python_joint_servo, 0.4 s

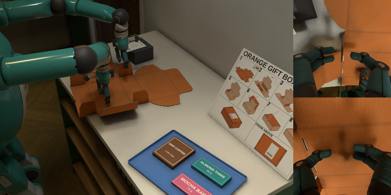R joints 101 33 -98 88 97 -66 -17, 457 -20 7, -1 1 -100, 0 100 1, 48, tips 0 -33 130, 12 32 130, -12 32 130. L joints 91 37 -74 62 -92 86 -46, 584 126 69, 1 0 -100, 0 -100 0, 36, tips 0 27 130, 12 -25 131, -12 -26 131. Torso joints 478. Base. Camera 239 -1287 947, 25 76 -60, 95 -32 -1
right.servo_j([1.757, 0.570, -1.715, 1.535, 1.701, -1.148, -0.292])
right.gripper.move(0.048)
right.move_thumb(0.000, -0.033, 0.130)
right.move_index(0.012, 0.032, 0.130)
right.move_middle(-0.012, 0.032, 0.130)
left.servo_j([1.582, 0.637, -1.285, 1.084, -1.598, 1.506, -0.807])
left.gripper.move(0.036)
left.move_thumb(0.000, 0.027, 0.130)
left.move_index(0.012, -0.025, 0.131)
left.move_middle(-0.012, -0.026, 0.131)
torso.move(0.478)
base.move(0.000, 0.000, 0.000)

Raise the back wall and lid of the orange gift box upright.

right.servo_j([1.737, 0.559, -1.722, 1.520, 1.683, -1.135, -0.294])
right.move_index(0.012, 0.032, 0.131)
right.move_middle(-0.012, 0.032, 0.131)
left.servo_j([1.565, 0.623, -1.293, 1.072, -1.609, 1.485, -0.809])
left.gripper.move(0.024)
left.move_thumb(0.000, 0.023, 0.130)
left.move_index(0.012, -0.018, 0.131)
left.move_middle(-0.012, -0.018, 0.131)
